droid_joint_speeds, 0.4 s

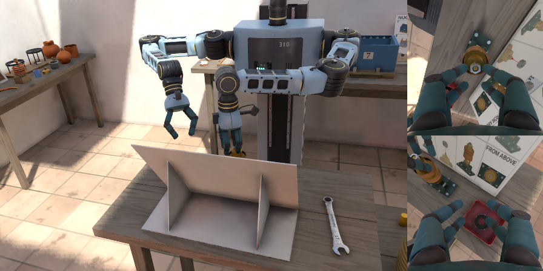R joints 73 88 -74 132 -98 55 -79, 451 -246 957, 47 33 -82, 58 -82 0, 39, tips 19 -28 131, 19 28 131, -19 27 131, -19 -27 131. L joints 85 -2 -80 66 -98 98 95, 487 -71 946, -1 0 -100, 88 47 0, 24, tips 19 20 131, 19 -20 131, -19 -20 131, -19 20 131. Torso joints 661. Base. Camera 1336 197 1503, -80 -34 -50, -34 94 -9

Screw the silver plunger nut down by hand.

[0.00, 0.00, 0.00, 0.00, 0.00, 0.00, 0.00, 0.65, 0.000, 0.000, 0.000, 0.000, 0.000, 0.000, 0.000, 0.000, 0.000, 0.000, 0.000, 0.000, -0.03, 0.05, 0.04, 0.01, -0.04, 0.03, 1.57, 0.78, 0.000, 0.000, 0.000, 0.000, 0.000, 0.000, 0.000, 0.000, 0.000, 0.000, 0.000, 0.000, 0.000, 0.000, 0.000, 0.000]
